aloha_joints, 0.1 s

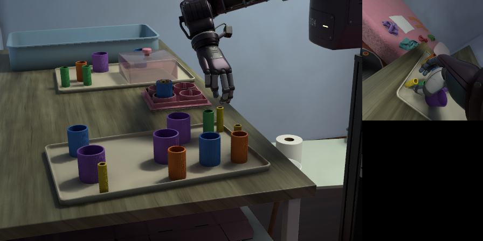R joints 68 39 -79 119 88 -61 -23, 367 7 91, -1 0 -100, -14 99 0, 34, tips 12 16 104, 20 62 105, 5 62 105, -8 34 56, -18 33 50. Torso joints 634. Base. Camera 745 1162 475, -22 -91 -34, -97 24 -2
[1.183, 0.681, -1.376, 2.078, 1.529, -1.067, -0.408, 0.42, 0.012, 0.016, 0.104, 0.020, 0.062, 0.105, 0.005, 0.062, 0.105, -0.008, 0.034, 0.056, -0.018, 0.033, 0.050, 0.634, 0.000, 0.000, 0.000]

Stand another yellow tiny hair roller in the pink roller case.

[1.179, 0.681, -1.379, 2.076, 1.521, -1.064, -0.410, 0.40, 0.013, 0.018, 0.104, 0.020, 0.060, 0.105, 0.005, 0.061, 0.105, -0.008, 0.034, 0.055, -0.018, 0.033, 0.051, 0.634, 0.000, 0.000, 0.000]
